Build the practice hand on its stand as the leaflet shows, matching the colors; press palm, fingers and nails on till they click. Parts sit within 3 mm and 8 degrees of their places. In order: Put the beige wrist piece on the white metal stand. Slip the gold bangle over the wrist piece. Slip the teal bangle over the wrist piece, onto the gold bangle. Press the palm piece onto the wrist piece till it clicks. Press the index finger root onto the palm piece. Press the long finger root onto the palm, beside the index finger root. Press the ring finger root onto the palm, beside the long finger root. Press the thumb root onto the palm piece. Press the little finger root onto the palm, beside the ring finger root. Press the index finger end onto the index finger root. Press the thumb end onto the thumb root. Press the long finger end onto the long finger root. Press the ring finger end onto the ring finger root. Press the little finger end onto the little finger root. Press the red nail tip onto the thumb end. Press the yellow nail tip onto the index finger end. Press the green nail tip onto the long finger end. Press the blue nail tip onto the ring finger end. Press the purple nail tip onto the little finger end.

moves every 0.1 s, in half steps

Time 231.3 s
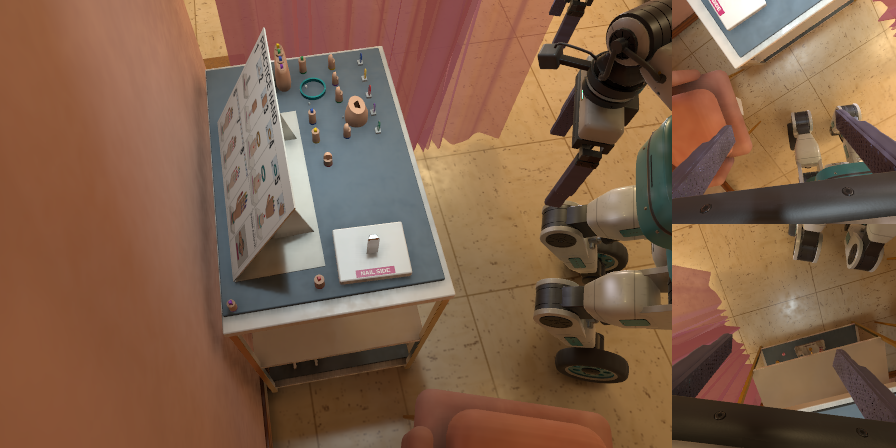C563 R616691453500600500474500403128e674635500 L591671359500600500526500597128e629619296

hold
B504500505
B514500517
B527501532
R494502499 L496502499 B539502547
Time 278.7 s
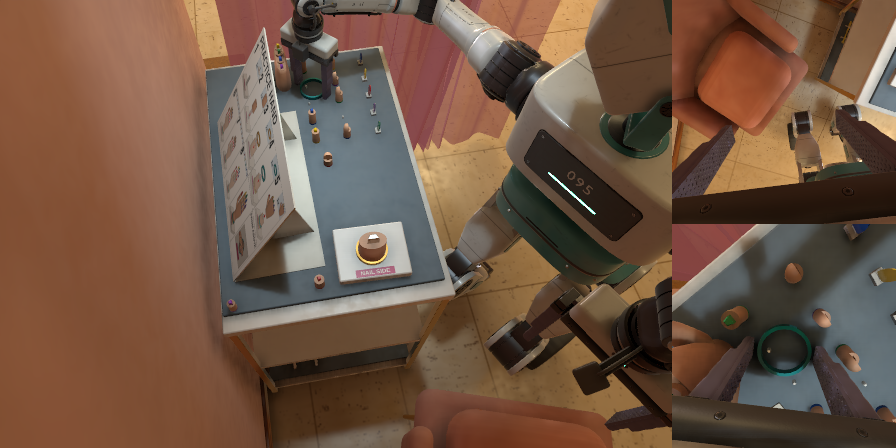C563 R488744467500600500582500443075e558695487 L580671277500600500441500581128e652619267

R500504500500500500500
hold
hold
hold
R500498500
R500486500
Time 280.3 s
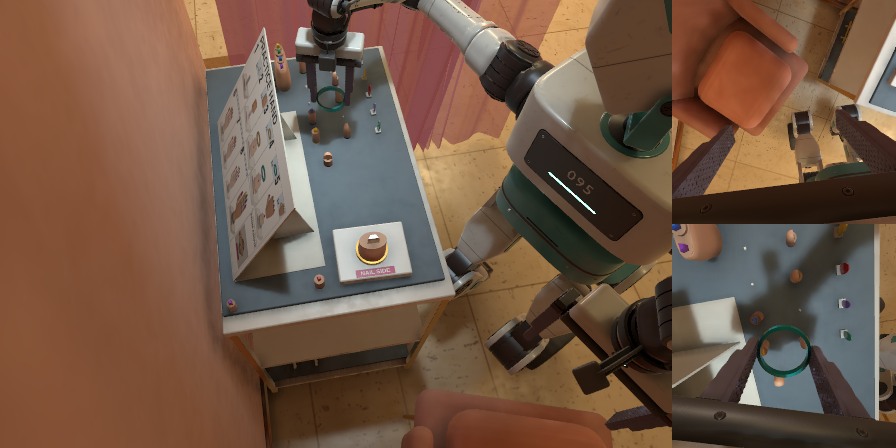C563 R501717432499600501600501491064e546682483 L580671277500600500441500581128e652619267

R532476385497448499500
R533482383497448497500
R531484382497448499500e442436447 Le500500500
R529490382499448498500e447420440
R531492373498444501500e450404426
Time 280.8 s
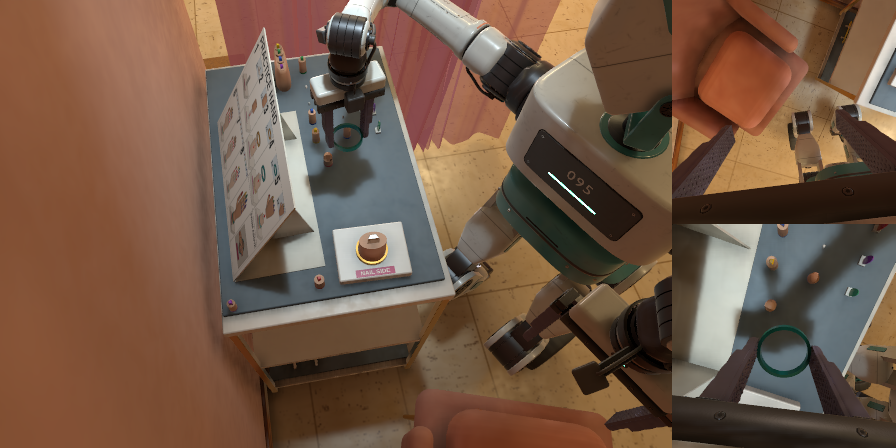C563 R510712401500600501592500539064e529667469 L580671277500600500441500581128e652619267

R529500378498446501500
R526506381497448497500
R526514379497452497500
R526522381497456499500
R523526394496468502500
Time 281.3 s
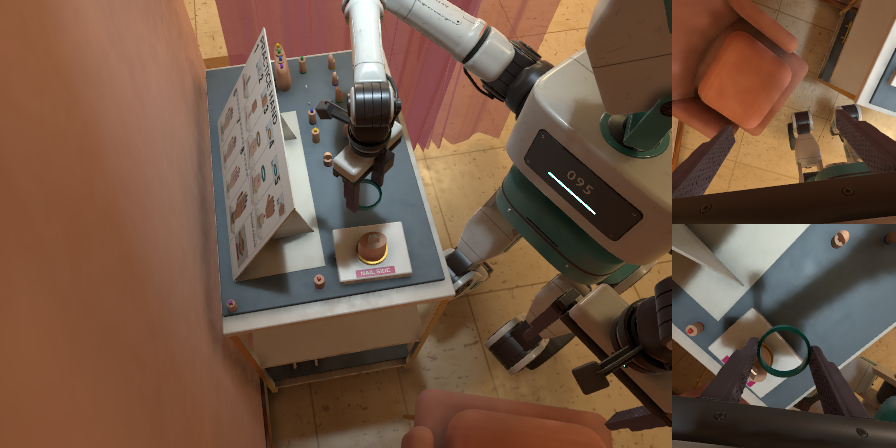C563 R517714368500600502563499577064e519647442 L580671277500600500441500581128e652619267

R517526409496482500500
R511522436497492499500
R505518461
R501510482
R500504496
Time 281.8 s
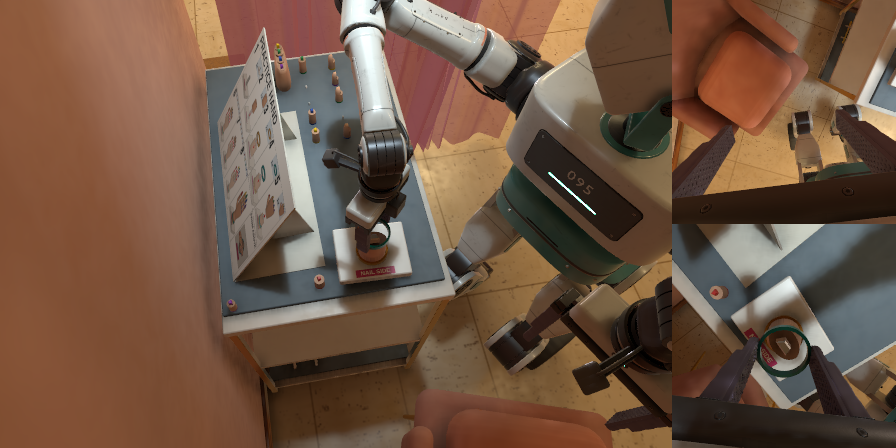C563 R520719353500600501557499582064e516643427 L580671277500600500441500581128e652619267

R500500500498500501500
hold
R500502500
R500512500
R500524500
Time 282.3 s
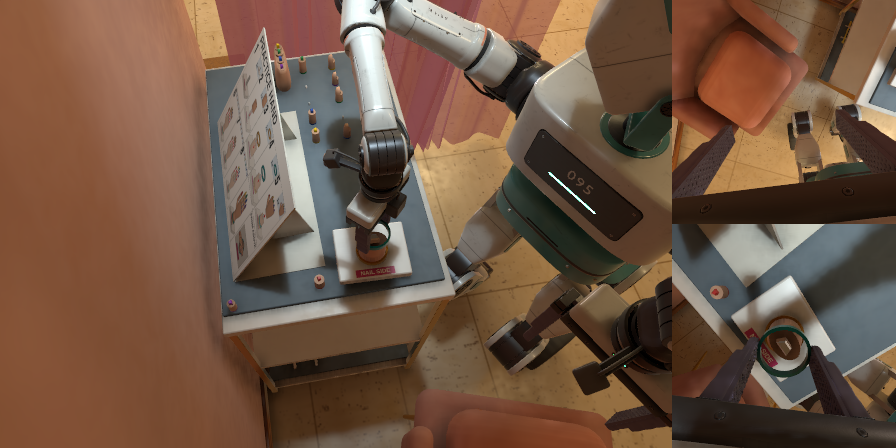C563 R521720353500600500557500582064e516644427 L580671277500600500441500581128e653619267

R498530501
R501532502
R501528502
R500524500
R500534500
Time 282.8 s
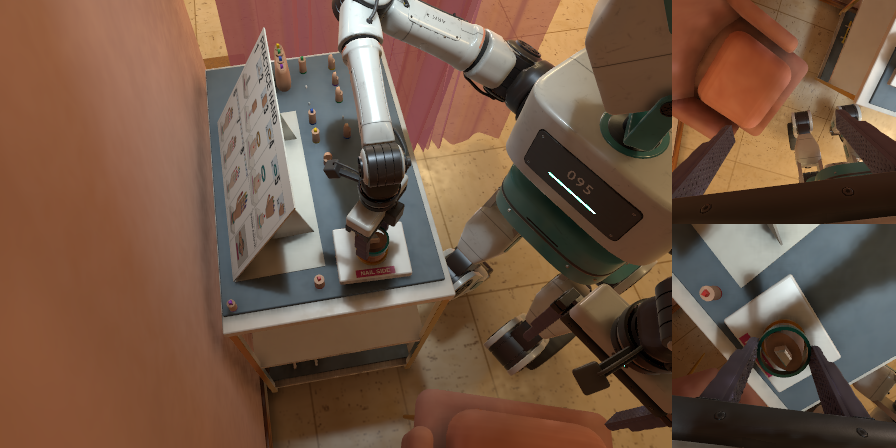C563 R520728353500600500557500582064e515646427 L580671277500600500441500581128e653619267

R500544500e499500487
R500536500e500496491
R500522500
R500512500
hold
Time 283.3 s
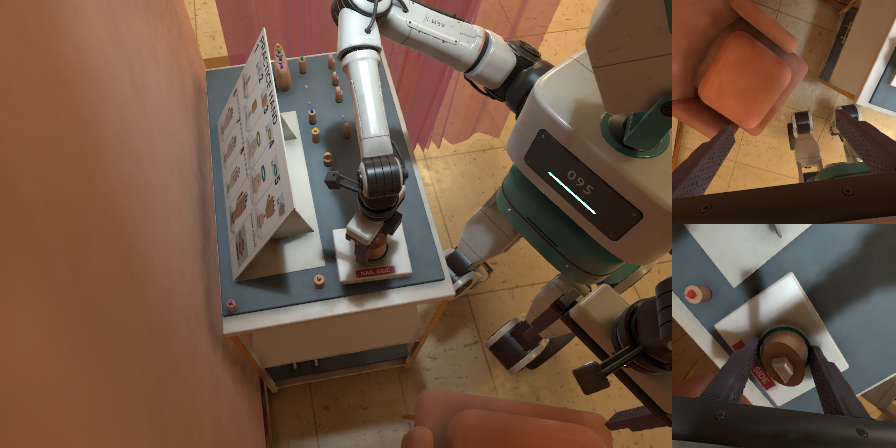C563 R521736353500600500557500582064e514646425 L580671277500600500441500581128e653619267

hold
R500500500500500500511
hold
hold
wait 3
R500494500
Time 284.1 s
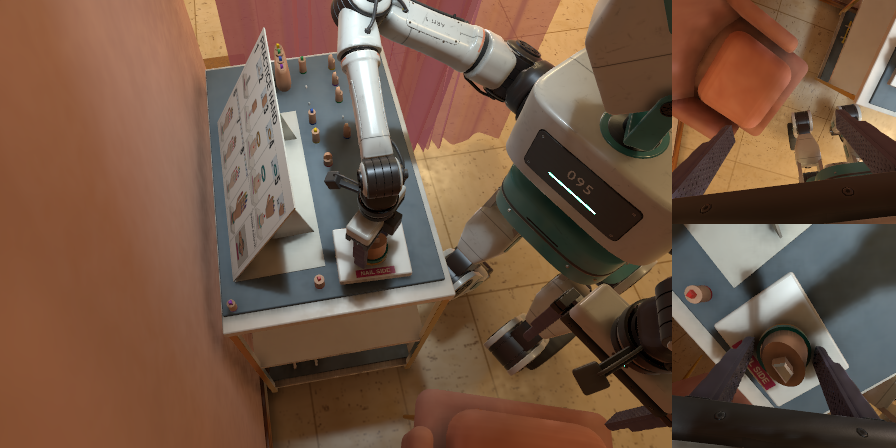C563 R521736353500600500557500582075e514646425 L580671277500600500441500581128e653619267

R500480500
R495458504
R490434513500502500500
R479424536500506500500e516488552
R465434570500512500500e518506586
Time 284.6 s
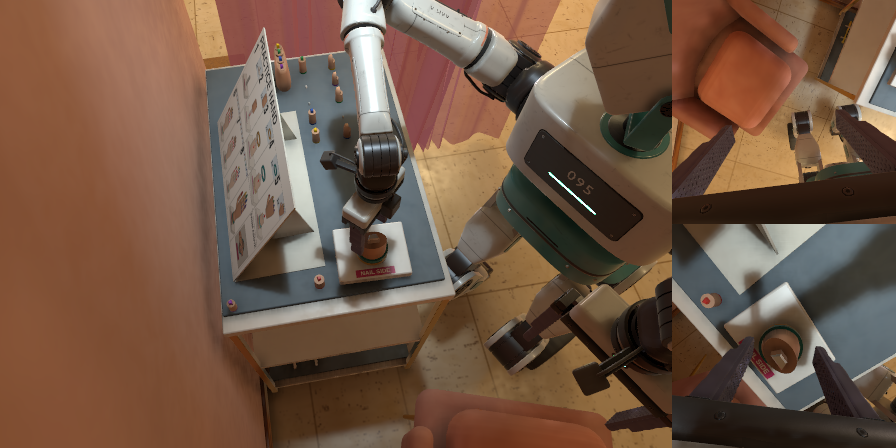C563 R518723357499600500558501581075e517643431 L580671277500600500441500581128e652619267

R460450598500516500500e523520601
R463460610502520499500e529532605
R465468614502522499476e534544601
R466472616502524499500e535556594
R467474619503524501500
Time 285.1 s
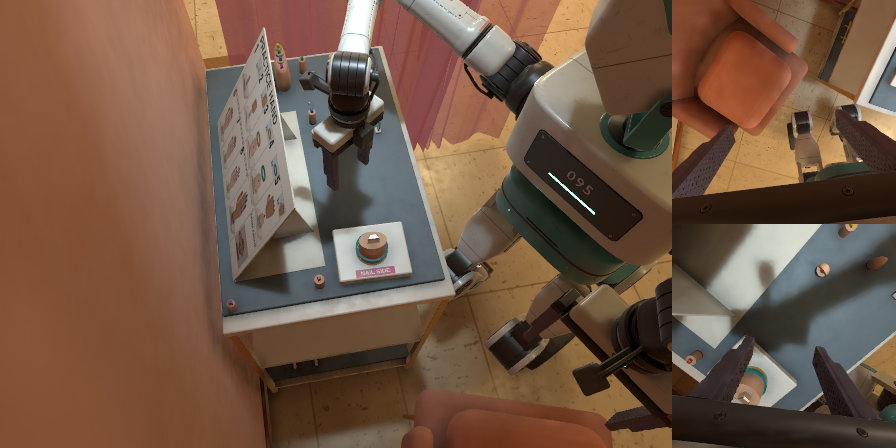C563 R508711387500600498573501569075e526653460 L580671277500600500441500581128e653619267

R465476620503524501500
R473482597504520498500
R484492557504512498500
R491496530504506500500
R493498523504504500500
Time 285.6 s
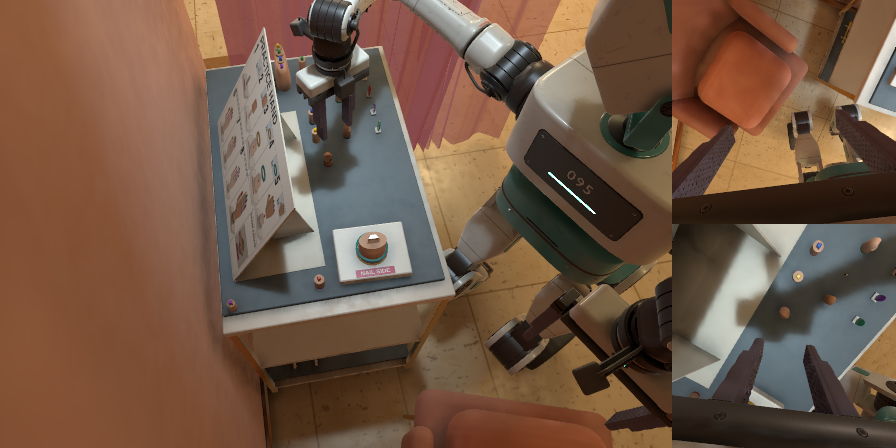C563 R502707408500600499582501557051e532666472 L580671277500600500441500581128e653619267

R492498521503504501500
R494496520503504501500
R494496520500504500500
R494496522500504500500
R494496522500504500500
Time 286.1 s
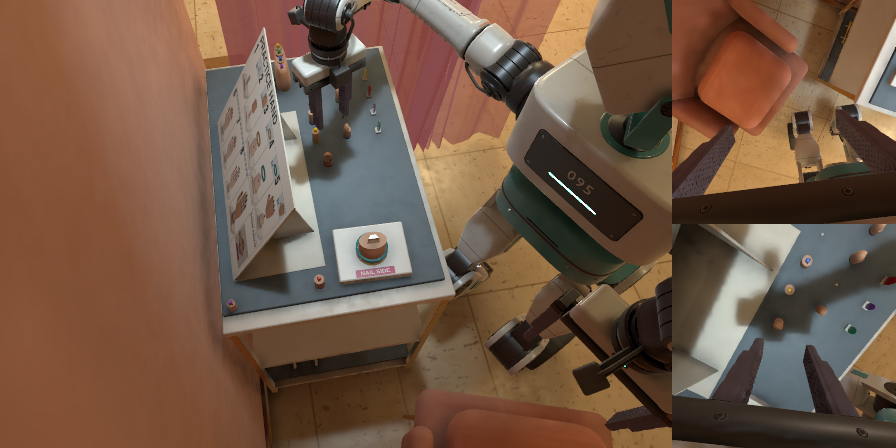C563 R500706414500600499584500554051e534670474 L580671277500600500441500581128e652619267

R492496521503506501500
R492496521
R494496520500504500500e510500509 Le500500500
R495498518500504500500e510498509
R493496518500504500500e514492511
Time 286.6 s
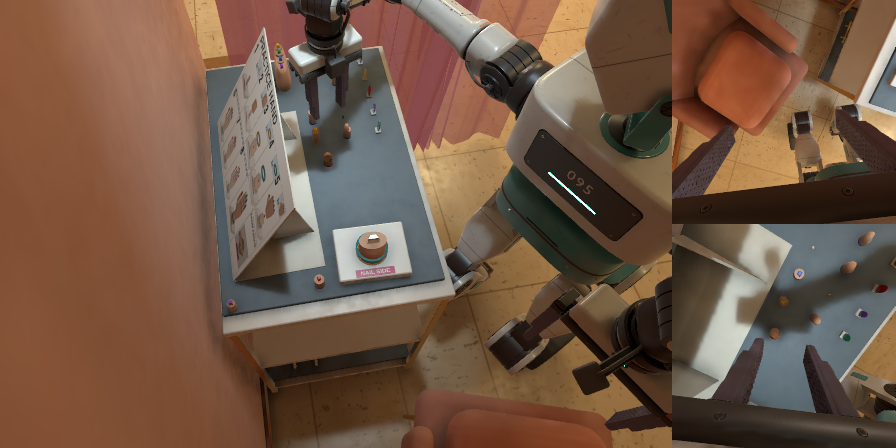C563 R499705419500600500586500551051e535671475 L580671277500600500441500581128e652619267

R494496520500504500500e514492511
R495498519500504500500e510496509
R495500519500504500500e510498509
R495498518e512488508
R496498517500504500500e517478510
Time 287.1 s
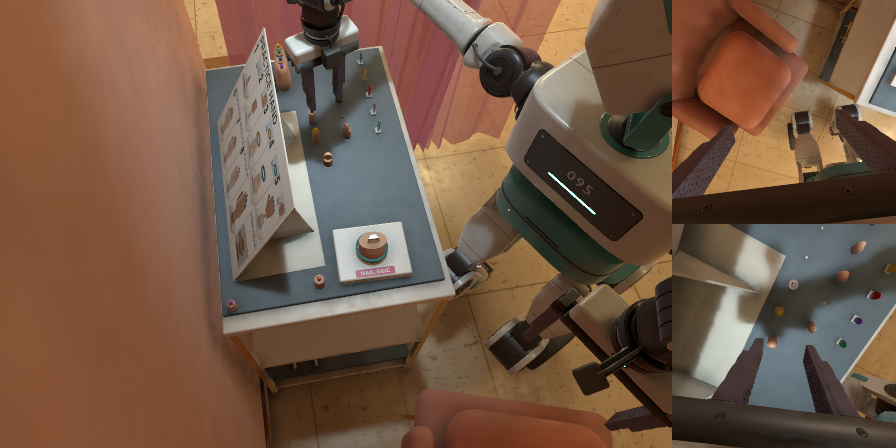C563 R497705424500600499588500548051e539670478 L580671277500600500441500581128e653619267

R496498517e519472509
R494498516500504500500e519474509
R494498516e516476506
R496498517500502500500e516480506
R496498515500504500500e516482506
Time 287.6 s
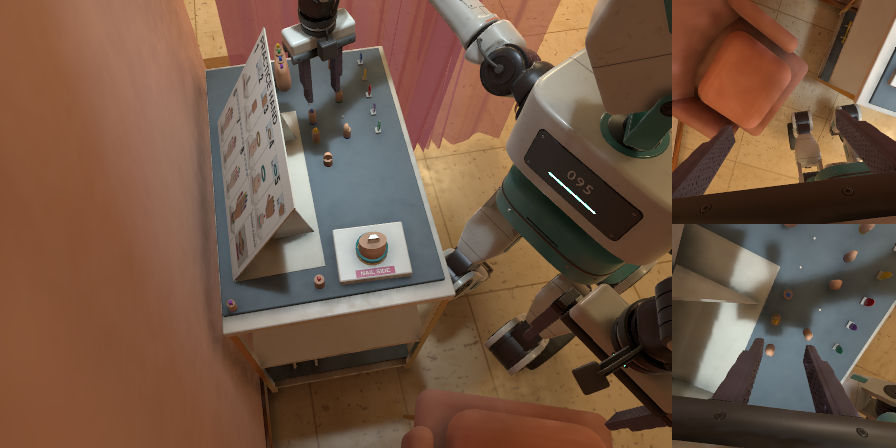C563 R496704428500600499589500545051e544663480 L580671277500600500441500581128e652619267

R494498516e515480504
R491498524500504500500e523474507
R480494559500512500500e543446507
R464492597500520500500e551436506
R454496614501524502500
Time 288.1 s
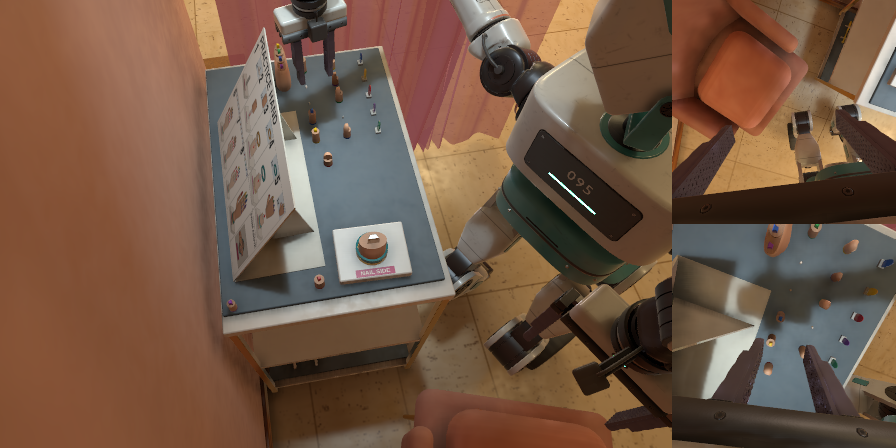C563 R491703442501600499593500536051e552652482 L580671277500600500441500581128e653619267

R447506613501524502500
R440518607500520500500
R436530598502516499500
R440544577503512501500
R444552551
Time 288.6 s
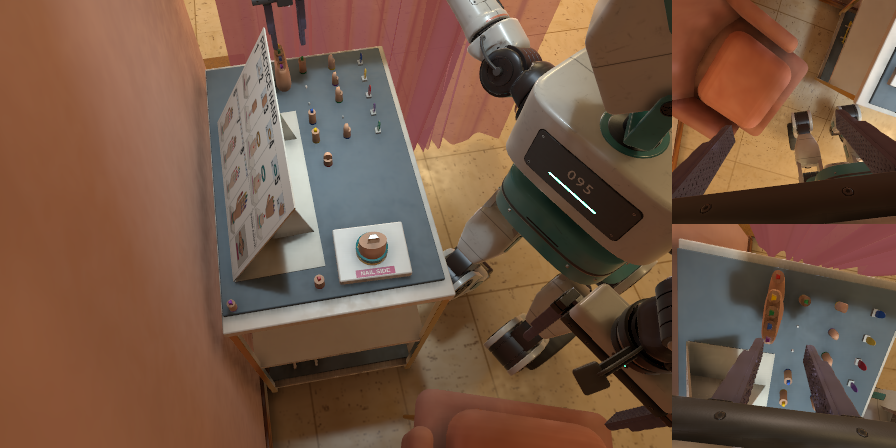C563 R475709470501600498598500519051e548655480 L580671277500600500441500581128e653619267

R459544527503502501500
R478532510
R491518500
R497506499
hold
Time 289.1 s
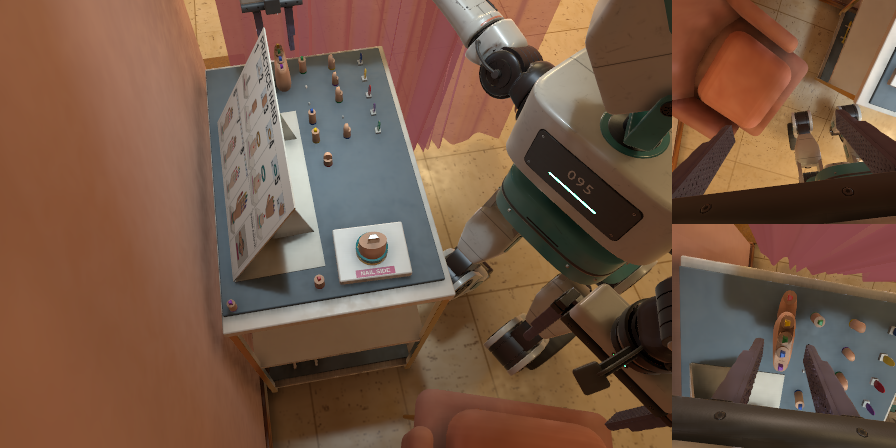C563 R469716474500600499598500518051e543659479 L580671277500600500441500581128e653619267

hold
R500510500
R500522500501500502500
R499540498
R500552500
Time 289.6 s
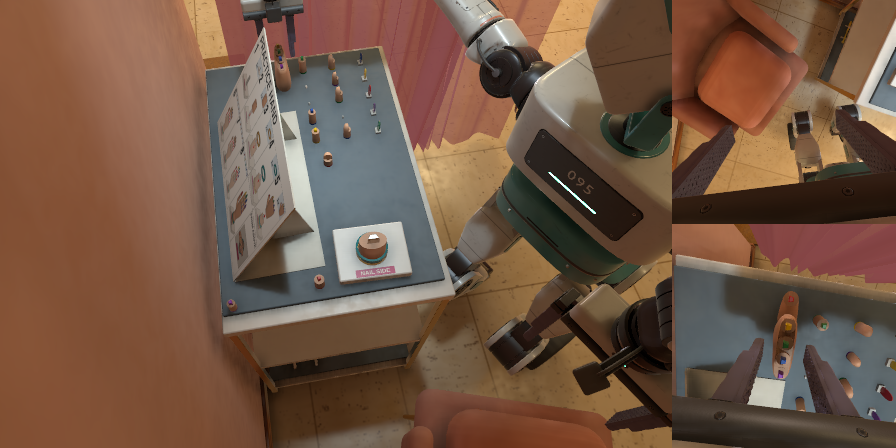C563 R469723473500600500598500518051e544660480 L580671277500600500441500581128e652619267

R500556500
R500552500
R499538498
R500524500500500500470
hold
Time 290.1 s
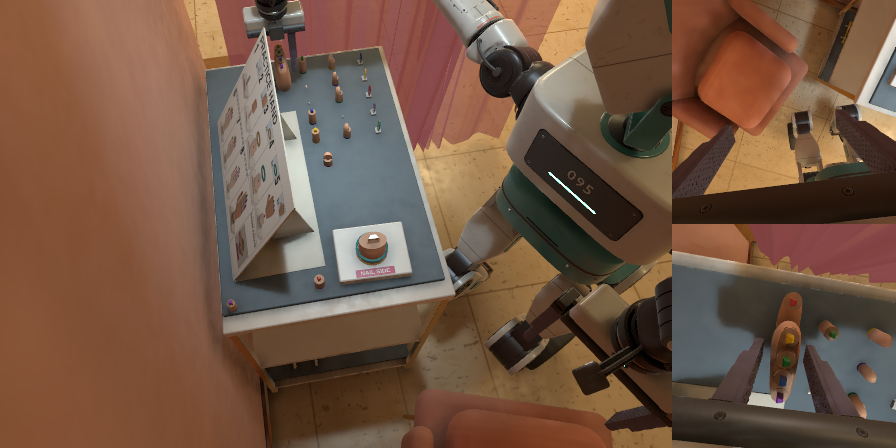C563 R469733473500600500598500518051e544661480 L580671277500600500441500581128e653619267

R500502500
hold
hold
hold
R500498500
R500488500
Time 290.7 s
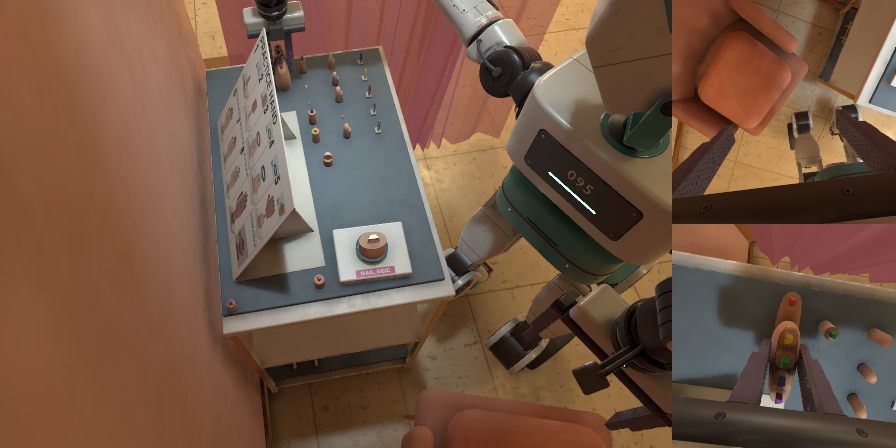C563 R469733473500600500598500518032e544661480 L580671277500600500441500581128e653619267

R502472499
R509448500
R518426496e515482504
R533410485500494500500
R548406470500488500500
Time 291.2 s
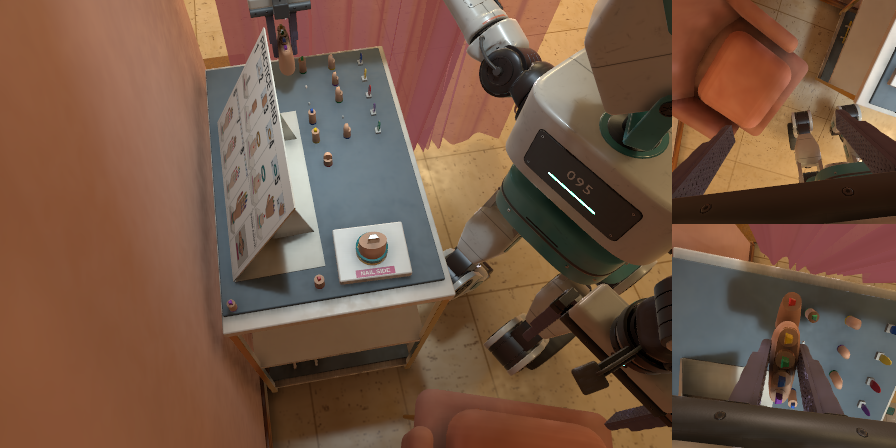C563 R474715471499600500598501521032e548656481 L579671277500600500441500581128e652619267

R554414450499478498500
R554428428499466498500
R548448411499460498500
R546464401499458498500e509472492
R540478393499456498500e499474487
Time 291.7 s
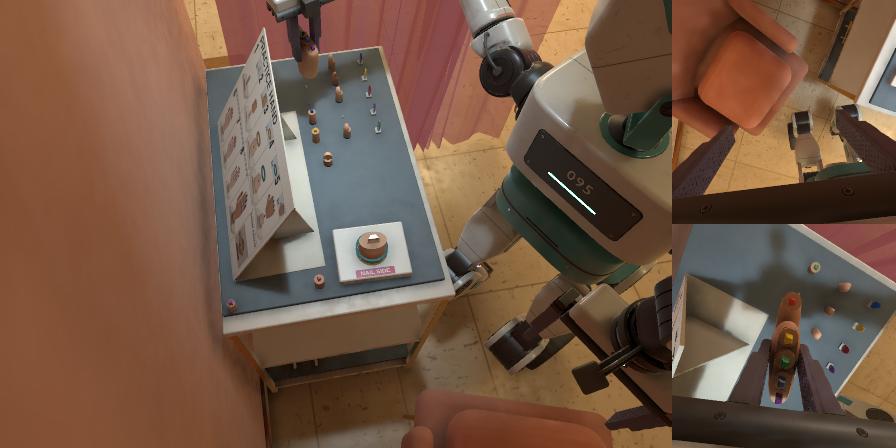C563 R488699449499600501585500553032e555647481 L580671277500600500441500581128e652619267

R538486387497456499500
R535494386497456499500
R535498386497456499500
R535502386497458499500
R533506387497458499500
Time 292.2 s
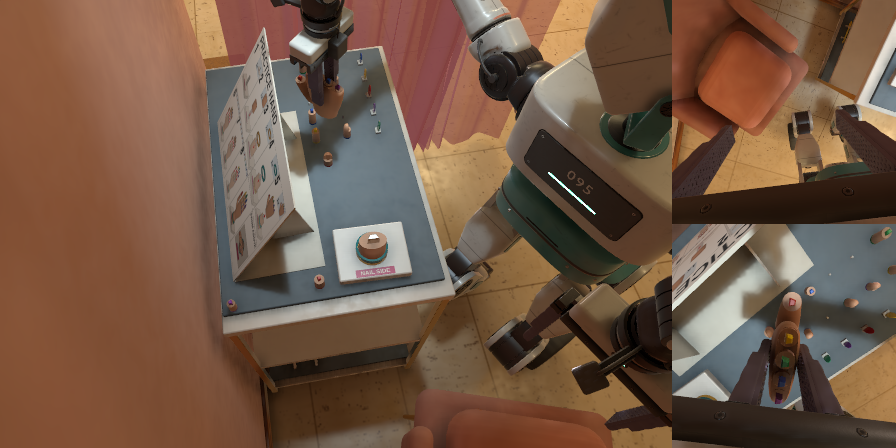C563 R498698418499600502557499582032e548643475 L580671277500600500441500581128e652619267

R533508387497456499500
R534508384497456499500
R534510384497456499500e466462438
R535514386496456500500e466466432
R536516388495458498500e470464426
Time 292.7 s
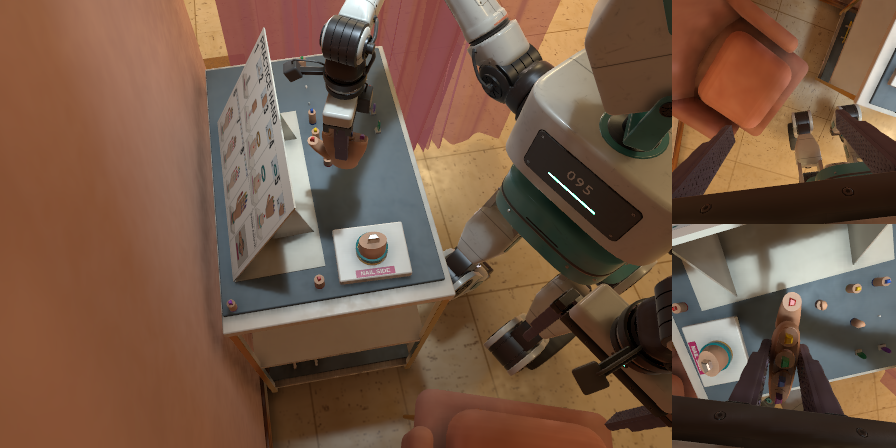C563 R508701387499600501518499598032e539631458 L579671277500600500441500581128e652619267

R536516388497458497500e472464416
R536516388497462499500e467478414
R537518390497468499500e456502419
R535520401497478499500e454518426
R530520419496488500500e462522438
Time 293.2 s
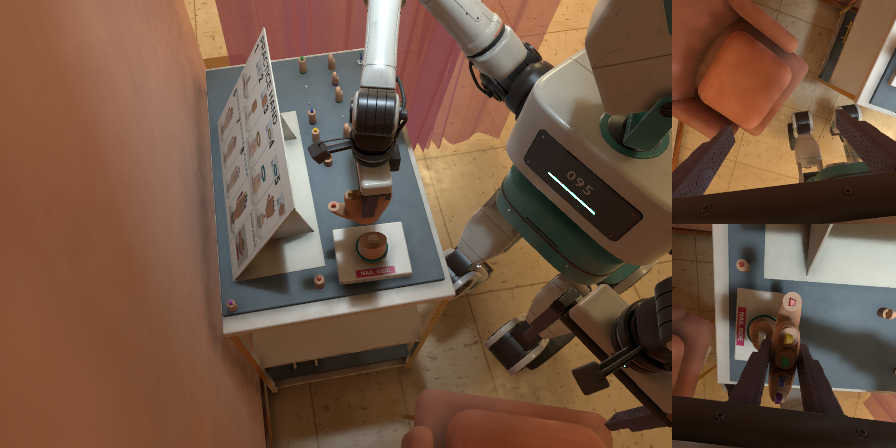C563 R518706359499600502489498599032e529627434 L580671277500600500441500581128e653619267

R521518443e473518459
R511514467e482512475
R504508485
R500502496499500498500
hold
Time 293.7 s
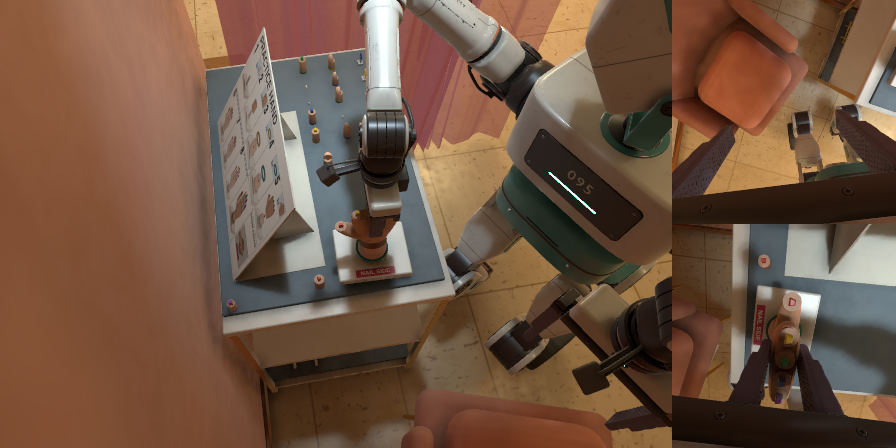C563 R520709353500600500488500599032e525629427 L580671277500600500441500581128e653619267

R500498500
R500500500
R500506500e495508502
R503514501e490516502
R503518501e488518503
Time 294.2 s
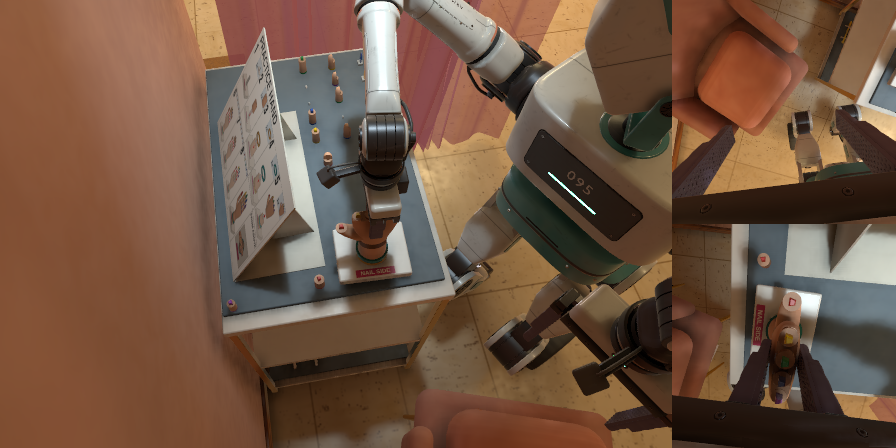C563 R520711353500600500488500599032e524631427 L580671277500600500441500581128e653619267

R500516500e489516500
R500518500e491512500
R500522500
R500522500
R500522500
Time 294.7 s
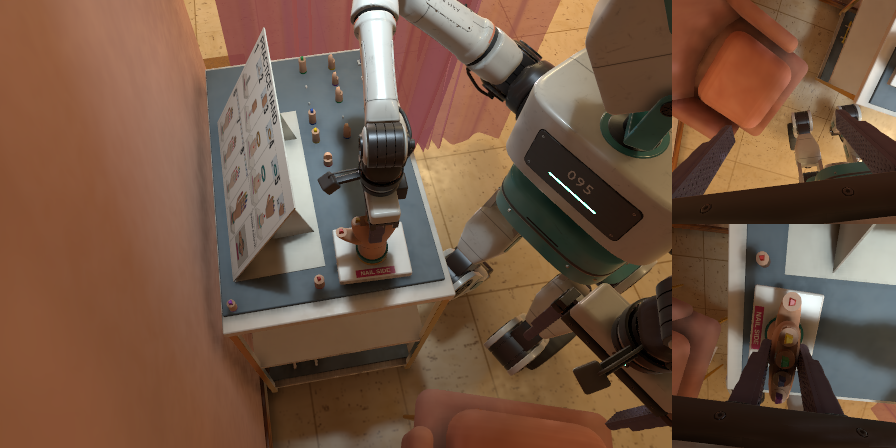C563 R520715353499600500488500599032e522634427 L580671277500600500441500581128e652619267

R500528500
R501534502
hold
R500530500
R500518500
